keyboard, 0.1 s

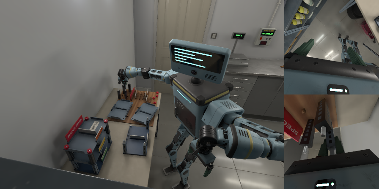R -214 928 1546, 8 91 40, -98 0 19, 21. L 276 714 410, 0 100 0, -37 0 93, 110. Base. Camera 1032, 0 58 82, 100 0 0

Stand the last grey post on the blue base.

R> r2 x21
